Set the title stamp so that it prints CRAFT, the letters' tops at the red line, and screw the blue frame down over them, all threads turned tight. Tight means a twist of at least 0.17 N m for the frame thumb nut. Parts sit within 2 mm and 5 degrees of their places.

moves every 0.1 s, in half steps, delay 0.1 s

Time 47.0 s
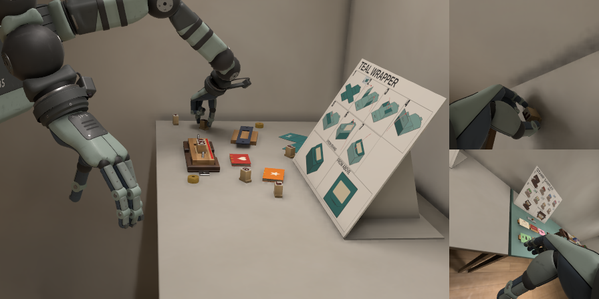C518 R465568410500600500585500447081t513490603i518589604m503590605r489590602e382508404 L493606648500600500570500428019t513482605i513439605m505463562r491466555e463517595

hold
Lt500496500i500504500
Lt500495500i500505500
Lt500495500i500505500
Lt500495500i500506500
Lt500496500i500506500
Lt500496500i500506500
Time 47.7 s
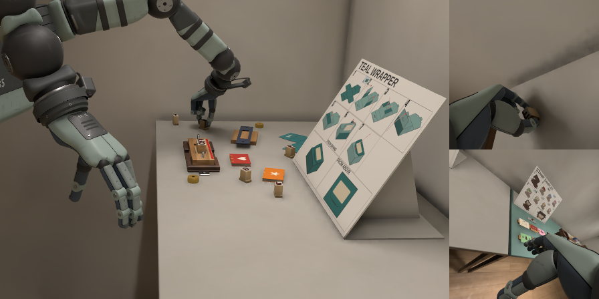C518 R465568410500600500585500447081t513490603i518589604m503590605r489590602e382508404 L493606648500600500570500428010t513477605i513444606m505463562r491466555e463517595

Lt500497499i500504499
Lt501491497i502509497m500500498r500500499
Lt501485495i502514495m500500497r500500497
Lt501484495i502515495
L496494500t501483495i502515495m500500497
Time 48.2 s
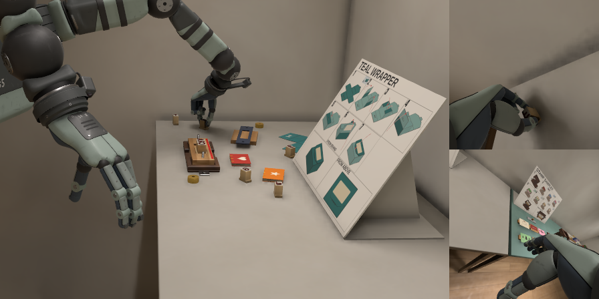C518 R465568410500600500585500447081t513490603i518589604m503590605r489590602e382508404 L493606648500600500570500428007t513475604i513447605m505463561r491466554e463517595

L496486500r500500498
L498468500m500500497r500500498
L498450498t502484495i503516494r500500498
L499436494498498500500
L497430488498494500500m500500498r500499498
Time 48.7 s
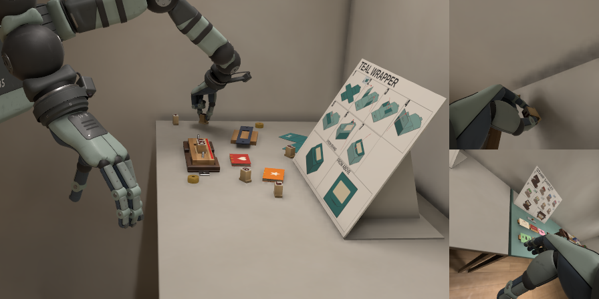C518 R465568410500600500585500447081t513490603i518589604m503590605r489590602e382508404 L493600648500600501570500428007t513474604i513447606m505463557r491466550e462512594

L497438472500488500500
L497454448500478500500
L498472422500466502500m500500498r500499498
L498486402500458502500
L497496390500452500500
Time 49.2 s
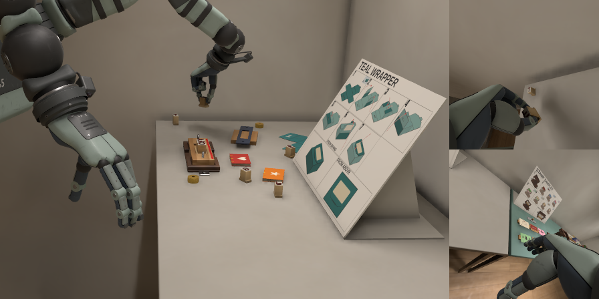C518 R465568410500600500585500447081t513490603i518589604m503590605r489590602e382508404 L492586638500600500580500440007t513474604i513447605m506463555r491465548e460504588

L494498386500450500500
L494498386498450500500
L497498388498452500500
L497500392498452502500
L496504398500454502500
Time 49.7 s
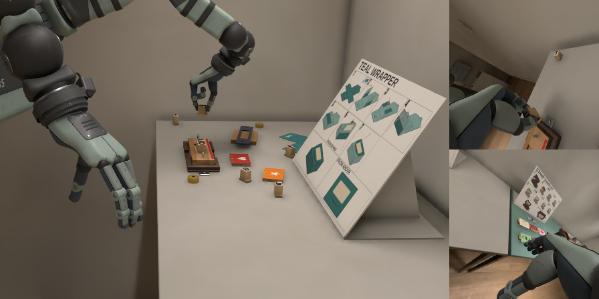C518 R465568410500600500585500447081t513490603i518589604m503590605r489590602e382508404 L491586608500600500598500480007t513474604i513447605m506463553r491464547e461504582

L495514414500462500500
L496524438498472500500
L496536464498484500500
L497542486500492500500
L498538498
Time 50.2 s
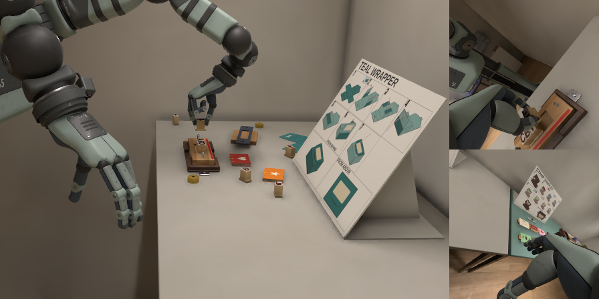C518 R465568410500600500585500447081t513490603i518589604m503590605r489590602e382508404 L490591588500600500600500510007t513474604i513447605m506463553r491464547e462508584

L498528502
L496516500
L496506500
hold
hold
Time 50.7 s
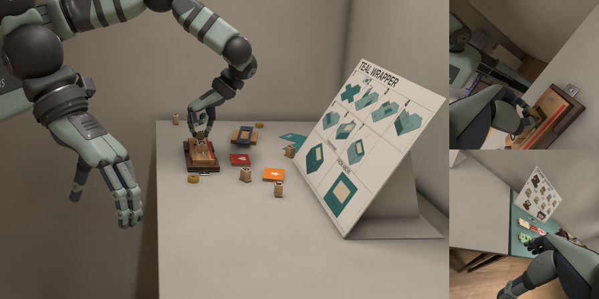C518 R465568410500600500585500447081t513490603i518589604m503590605r489590602e382508404 L490597588500600500599500511007t513474604i513447605m506463553r491464547e464512586

L498500500
L498502498498500500500
L498504496
L497504494498498500500
L497504494
L497504494498496498500
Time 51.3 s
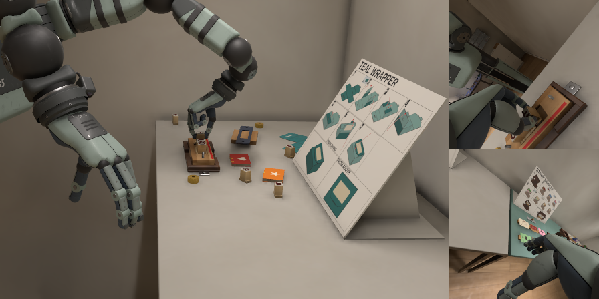C518 R465568410500600500585500447081t513490603i518589604m503590605r489590602e382508404 L490598586499600499599501512007t513474604i513447605m506463553r491464547e464513586

L498504496
L496506498
L496508498
L498510498
L498508498
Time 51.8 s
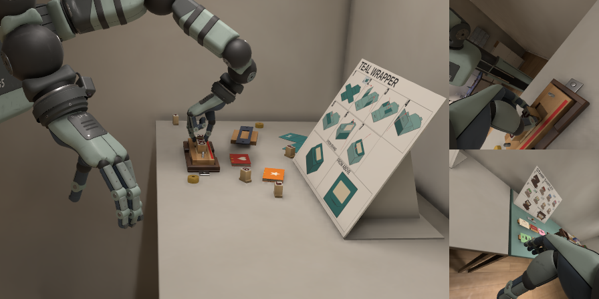C518 R465568410500600500585500447081t513490603i518589604m503590605r489590602e382508404 L490600585500600498599500513007t513474604i513448605m506463553r491464547e464514588

L498506500
L498504500
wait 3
Lt501492498i501508498
L498498502t500501500i500501500
Li500499500
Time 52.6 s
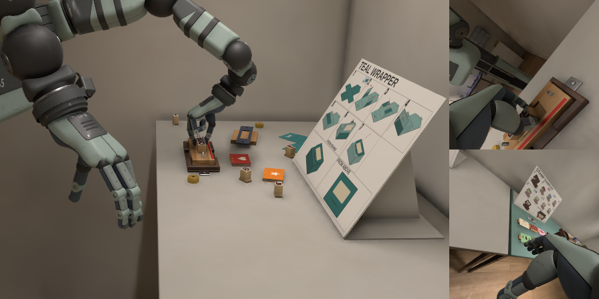C518 R465568410500600500585500447081t513490603i518589604m503590605r489590602e382508404 L490601585500600498599500513007t513475604i513447605m506463553r491464547e464515588

hold
Lt500500499i500499500
L496498500t500501500
L496490500t500505500i500495500
L498478500t500509500i500492499m500501504r500501504
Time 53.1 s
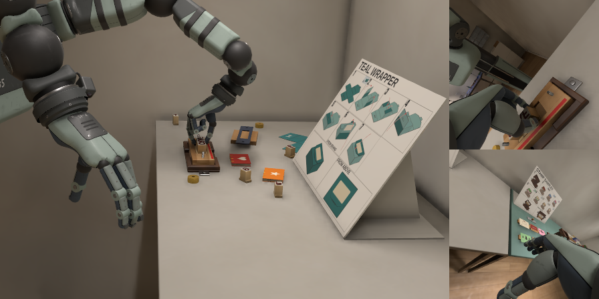C518 R465568410500600500585500447081t513490603i518589604m503590605r489590602e382508404 L490601585500600498599500513011t513477604i513445606m506463553r491464547e464515588

L498462500t500509500i499491500m500500505
L494448505500502500500t500506500m500500505r500500505e490462481
L492444519500510500500t500502500m500500505r500501505e486452477
L486450536500520500500m500500504
L480466558500536500500r500501503
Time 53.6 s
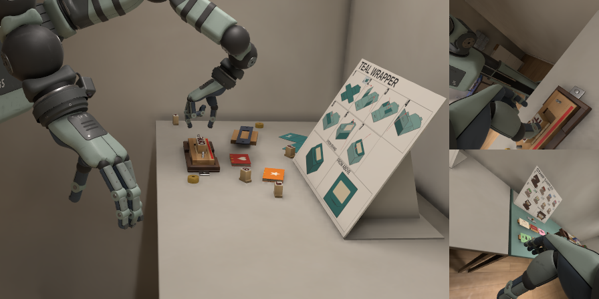C518 R465568410500600500585500447081t513490603i518589604m503590605r489590602e382508404 L490590587500600498600500508024t512486604i512436606m506464560r492466553e462507586

L474482579500548500500
L472494595500556500500
L468498602502560500500
L466500604502562500500
L467500606502562498500
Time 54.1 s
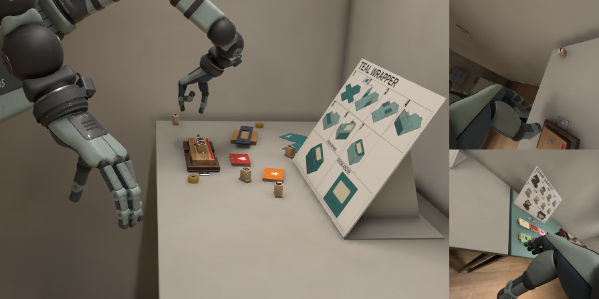C518 R465568410500600500585500447081t513490603i518589604m503590605r489590602e382508404 L484586610499600499593500463024t513486604i512436606m506463562r492466555e457497585

L469502606500562498500
L468502604500564500500
L468502604502564500500
L468502604502562498500
L470502600500560498500
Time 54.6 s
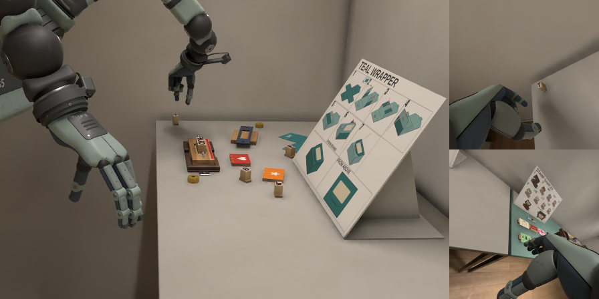C518 R465568410500600500585500447081t513490603i518589604m503590605r489590602e382508404 L476586638499600500558501419024t513486604i512436606m506463562r492466555e450490592

L471506593500556498500
L478516577502546498500
L484528556502534498500
L491534531500520500500
L493538513500508500500
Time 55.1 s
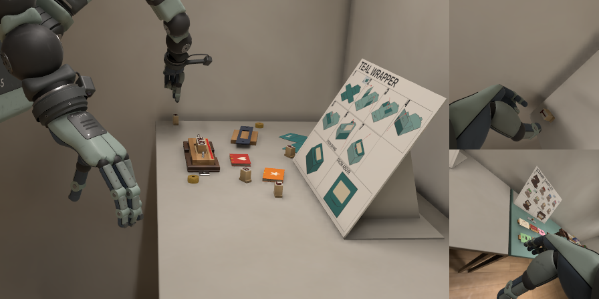C518 R465568410500600500585500447081t513490603i518589604m503590605r489590602e382508404 L470590657500600500521500402024t513486604i512436606m506463562r492466555e443487604

L496530504
L498518500
L500508500
hold
L498500500
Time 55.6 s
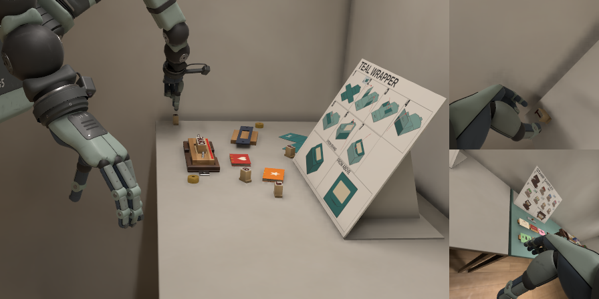C518 R465568410500600500585500447081t513490603i518589604m503590605r489590602e382508404 L470596658500600500519500402024t513486604i512436606m506463562r492466555e445492607

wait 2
L498506502t500497500i500503500
L499516506t500495500i500506499
L499530508500498500500t500499500i500503500
L501538506t500498500i500503500
L498536502i500499500
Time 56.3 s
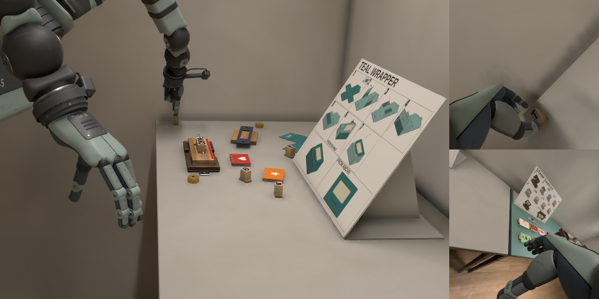C518 R465568410500600500585500447081t513490603i518589604m503590605r489590602e382508404 L470601659500600500520500402019t513483604i512439605m506463562r492466555e447494608

L498526500t500499500
L498512500
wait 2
Lt500498500i500502500
Lt500495500i500505500
hold
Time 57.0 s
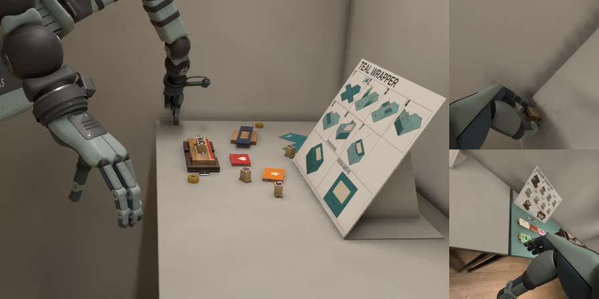C518 R465568410500600500585500447081t513490603i518589604m503590605r489590602e382508404 L471605660500600500520500402018t513482604i513439605m506463562r492466555e449499609

Lt500495500i500505500
Lt500496500i500505500
Lt500496500i501505500
Lt500496500i501505500
Lt500497499i501504499
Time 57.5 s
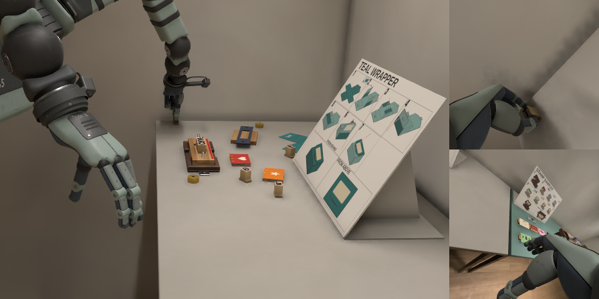C518 R465568410500600500585500447081t513490603i518589604m503590605r489590602e382508404 L471605660500600500520500402009t513476605i513446606m506463562r492466555e449499609

Lt501491497i501510497m500500498r500500498
Lt501485495i502515494m500500497
L498498500r500500497
L498490500t501484495i502515495m500500497
L498478500r500500498
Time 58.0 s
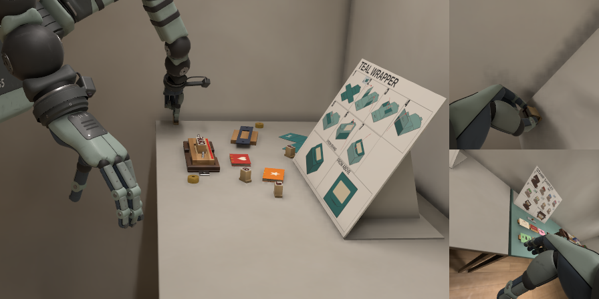C518 R465568410500600500585500447081t513490603i518589604m503590605r489590602e382508404 L471605660500600500520500402007t513475604i513448605m506463559r492466553e449499609

L498458500m500500497r500500498
L500442498r500500498
L501434492500504500500
L502434484500512500500m500500498r500500498
L507446467500524500500
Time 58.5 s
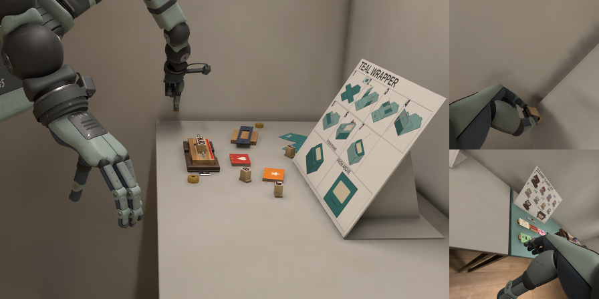C518 R465568410500600500585500447081t513490603i518589604m503590605r489590602e382508404 L471594659500600500519500402007t513475604i513448605m506463556r492466550e445491606

L515464448500536500500
L521482428500550500500m500499498r500499498
L523492415498560500500
L525496411498564498500
L525498411498564498500
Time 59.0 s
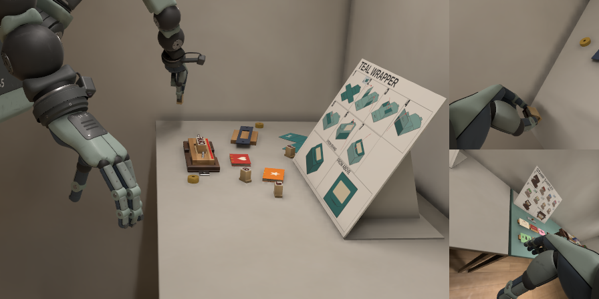C518 R465568410500600500585500447081t513490603i518589604m503590605r489590602e382508404 L475586644500600500483500401007t513475604i513448605m506462553r492466548e438480598

L525500411500564498500t502484495r500499499
L525500409500564500500
L527498409500562500500
L525498409498562498500
L525498411498564498500
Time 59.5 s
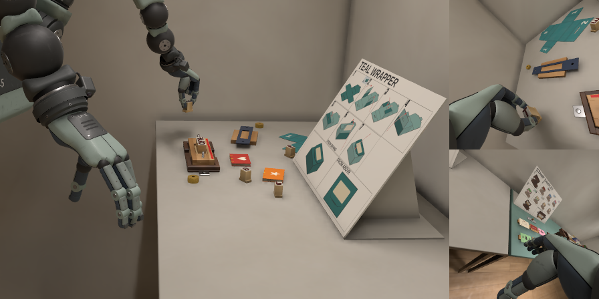C518 R465568410500600500585500447081t513490603i518589604m503590605r489590602e382508404 L482586620500600501432500427007t513475604i513447605m506462553r491464547e434476593

L523500413498564500500
L523502415498560500500
L522506421498556498500
L518516440500544498500
L512528459500532500500
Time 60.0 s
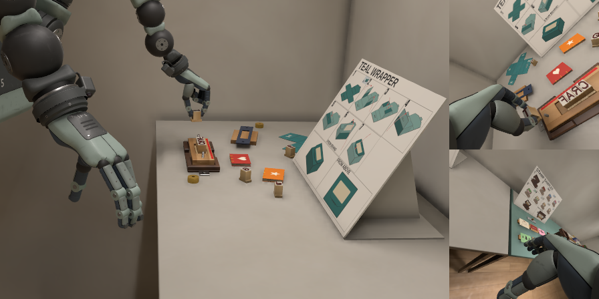C518 R465568410500600500585500447081t513490603i518589604m503590605r489590602e382508404 L488587597500600500404500473007t513475604i513447605m506462553r491464547e433475595

L506538477500516500500
L501540492498506500500
L498532500
L498520502
L498510502
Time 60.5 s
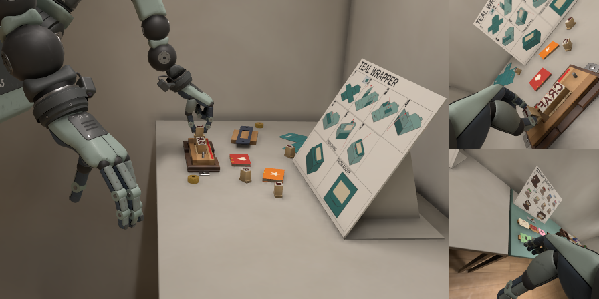C518 R465568410500600500585500447081t513490603i518589604m503590605r489590602e382508404 L490595591500600500401499488007t513475604i513447605m506462553r491464547e440482597

hold
hold
hold
L498500500498500498500
L498504500492500497500
L498508500486498497500
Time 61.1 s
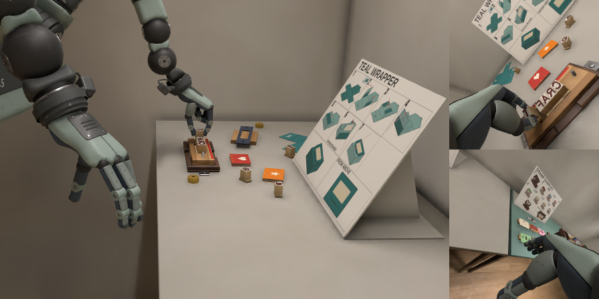C518 R465568410500600500585500447081t513490603i518589604m503590605r489590602e382508404 L490597591500600499401500488007t513475604i513447605m506462553r491464547e442483598

L500508500484498498500
L500506498488500497500
L499502494494500499500
L497504494
L498506496502500500500
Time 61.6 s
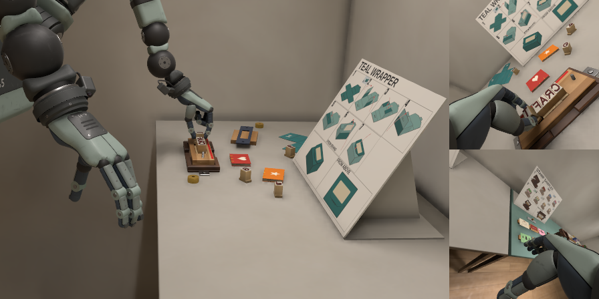C518 R465568410500600500585500447081t513490603i518589604m503590605r489590602e382508404 L490599590502599489401501487007t513475604i513447605m506462553r491464547e441486605

L498508498508500501500
L498508500514500503500
L498506498516500502500
L498504498512500501500
L498504500508500501500
